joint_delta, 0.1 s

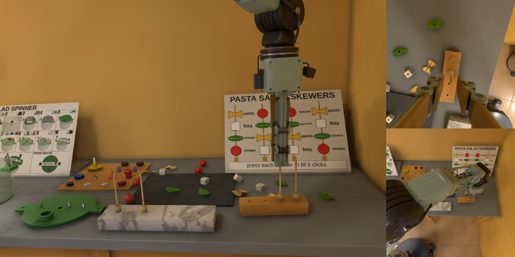R joints -8 45 80 0 55 36, 920 127 156, 0 0 -100, -47 -88 0, 30. Torso joints 155. Base. Camera 405 -496 404, 40 89 -21, 90 -42 -6

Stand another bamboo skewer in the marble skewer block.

R500521515500463500500 B500500500
